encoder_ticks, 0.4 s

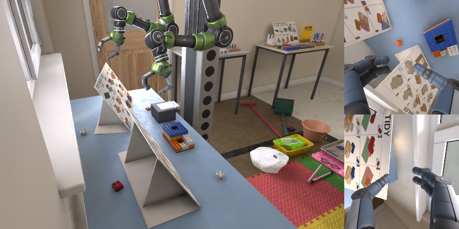R joints -7 -22 136 5 -109 7, 410 -169 342, 70 9 -70, 71 -3 71, 46, tips 0 -32 146, 12 31 147, -12 32 147. L joints 0 -33 130 -25 -108 -40, 282 266 246, 36 0 -93, -73 62 -28, 45, tips 0 32 130, 12 -31 130, -12 -31 131. Torso joints 800. Base. Camera 629 1199 660, -38 -80 -47, -91 42 1
1964,1803,3601,2100,803,2124,46,0,-32,146,12,31,147,-12,32,147,2049,1673,3533,1765,822,1598,45,0,32,130,12,-31,130,-12,-31,131,800,0,0,2048

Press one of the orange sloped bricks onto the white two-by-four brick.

1964,1804,3600,2100,802,2124,46,0,-32,146,12,32,147,-12,31,147,2053,1757,3400,1764,820,1592,46,0,32,130,12,-31,130,-12,-31,131,800,0,0,2048
